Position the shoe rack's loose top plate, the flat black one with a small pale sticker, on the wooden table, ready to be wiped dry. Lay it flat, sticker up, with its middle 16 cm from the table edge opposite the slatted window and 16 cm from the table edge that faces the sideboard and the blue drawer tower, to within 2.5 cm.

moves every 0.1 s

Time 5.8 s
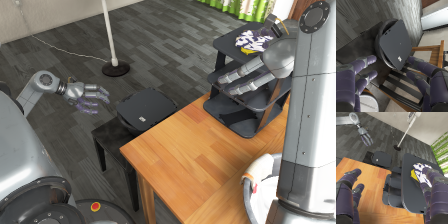C546 R552588387462564567560462570151t522413676i522587676m478587676r478413676e539610265 L420694456569568524570428501080t522550676i522451676m478451676r478549676e331679348

L510526503488487499500e514507498
L510522504489488499500
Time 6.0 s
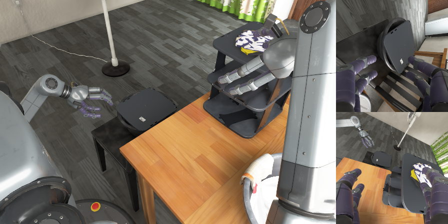C546 R552588387462564567560462570151t522413676i522587676m478587676r478413676e539610265 L422700457568569525568428514080t522550676i522451676m478451676r478549676e334681347

L510517503491491499500
L507511502494494500500
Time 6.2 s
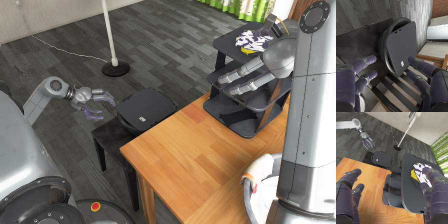C546 R552588387462564567560462570151t522413676i522587676m478587676r478413676e539610265 L424703458567570525566429523080t522550676i522451676m478451676r478549676e337683347

L503505501
L501501500499499500500
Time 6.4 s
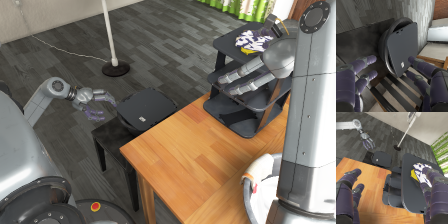C546 R552588387462564567560462570151t522413676i522587676m478587676r478413676e539610265 L425704458566571525566429525080t522550676i522451676m478451676r478549676e338683348

L500500500
hold
hold
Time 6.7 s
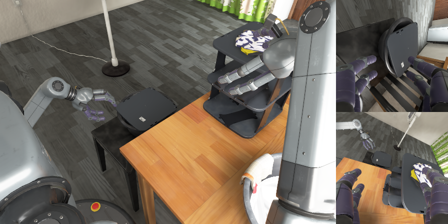C546 R552588387462564567560462570151t522413676i522587676m478587676r478413676e539610265 L425704458566571525566429525080t522550676i522451676m478451676r478549676e338683348

L502502500
L512513500
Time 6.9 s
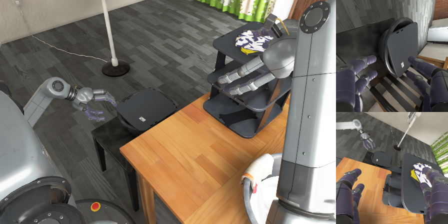C546 R552588387462564567560462570151t522413676i522587676m478587676r478413676e539610265 L425704458566571525566429525080t522550676i522451676m478451676r478549676e338683348

L524525500
L531533500e517508499
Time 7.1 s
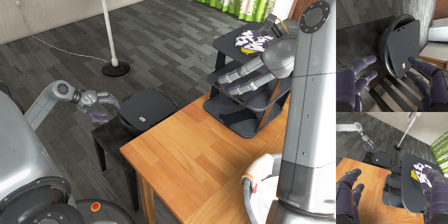C546 R552588387462564567560462570151t522413676i522587676m478587676r478413676e539610265 L430710458566571524566429525080t522550676i522451676m478451676r478549676e340684349

L533536500501499500500e520509499
L529534501e517507501
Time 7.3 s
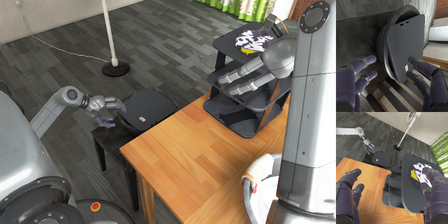C546 R552588387462564567560462570151t522413676i522587676m478587676r478413676e539611265 L437718458566571525566429525080t522550676i522451676m478451676r478549676e344686349

L523529502e514505502
L513521501
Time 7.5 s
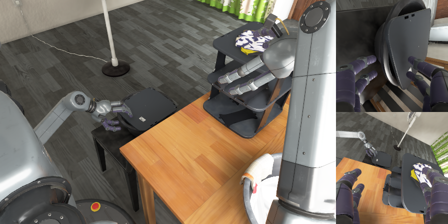C546 R552588387462564567560462570151t522413676i522587676m478587676r478413676e539610265 L443725459566571525566429525080t522550676i522451676m478451676r478549676e347688349

L504513500
L499507500
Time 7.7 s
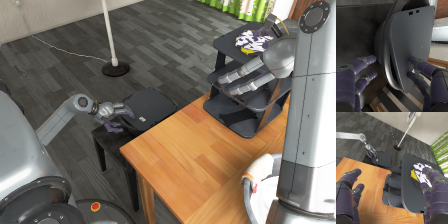C546 R552588387462564567560462570151t522413676i522587676m478587676r478413676e539610265 L444727459566570526566429525081t522550676i522451676m478451676r478551676e348688349

hold
Lr500498500
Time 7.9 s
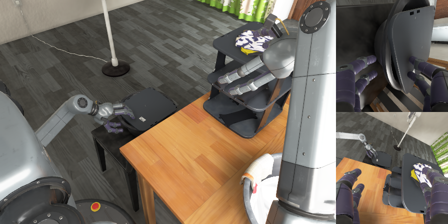C546 R552588386462564567560462570151t522413676i522587676m478587676r478413676e539610265 L444728459567570526565428525082t522552676i522451676m478451676r478552676e348688349

L500503500t500497500i500504500m500504500r500496500
Lt500494499i500509499m500509499r500491499
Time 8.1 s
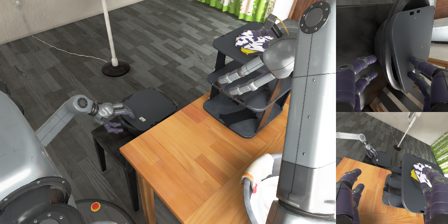C546 R552588386462564567560462570151t522413676i522587676m478587676r478413676e539610265 L444728459567570526565428525082t522552676i522451676m478451676r478552676e348688349

Le494499505
Lr500492500e486497510
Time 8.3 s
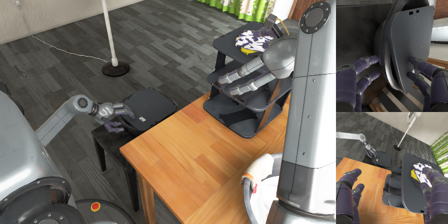C546 R552588386462564567560462570151t522413676i522587676m478587676r478413676e539610265 L444728459567570526565428524073t522550676i522458675m478458675r478550675e347687350

Le482496512
Lt500497500i500499500m500499500r500495500e482495512
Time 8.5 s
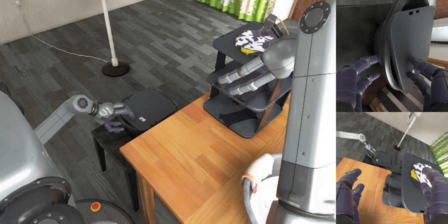C546 R552588386462564567560462570151t522413676i522587676m478587676r478413676e539611265 L444727459567570526565428525072t522550675i522459675m478459675r478550675e343686352

L497504498t500498500i500497500m500497500r500497500e485495508
L495503496t500499501i500495501m500495501r500498501
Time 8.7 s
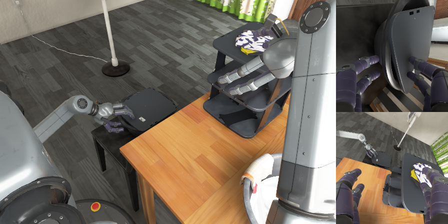C546 R552588387462564567560462570151t522413676i522587676m478587676r478413676e539611265 L444728458567570526565428525073t522551676i522458675m478458675r478551675e340685354

L491503492r500498501
L485503486500500500500t500499500i500496500m500496500r500498500
